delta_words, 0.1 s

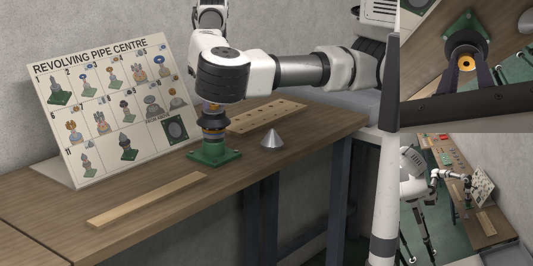R 24 520 1510, 0 100 0, 94 0 34, 27. Base. Camera 1524, -1 37 93, 100 2 0

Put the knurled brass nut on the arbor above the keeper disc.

R right 0 tipaway 0 open 15 B500500500
